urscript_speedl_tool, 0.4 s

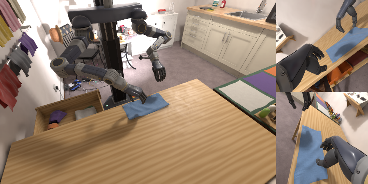R -17 592 575, 12 99 -2, 99 -12 -1, 44, tips 15 17 124, 21 76 125, 3 76 125, -13 77 122, -28 79 109. L 129 578 770, 11 91 -41, -23 42 88, 30, tips 14 -24 125, 21 -69 125, 4 -70 126, -13 -70 122, -28 -71 109. Base. Camera 1449, -2 67 74, 100 3 0

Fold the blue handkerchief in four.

speedl(in_tool([-0.045, 0.117, 0.057, 0.14, 0.06, -0.52]), a=5) # right
rq_move(137) # right
set_thumb([0.000, 0.000, 0.000]) # right
set_index([0.000, 0.000, 0.000]) # right
set_middle([0.000, 0.000, 0.000]) # right
set_ring([0.000, 0.000, 0.000]) # right
set_little([0.000, 0.000, 0.000]) # right
speedl(in_tool([-0.001, 0.000, 0.000, 0.00, 0.00, 0.00]), a=5) # left
rq_move(176) # left
set_thumb([0.000, 0.000, 0.000]) # left
set_index([0.000, 0.000, 0.000]) # left
set_middle([0.000, 0.000, 0.000]) # left
set_ring([0.000, 0.000, 0.000]) # left
set_little([0.000, 0.000, 0.000]) # left
set_base([0.000, 0.000, 0.000])
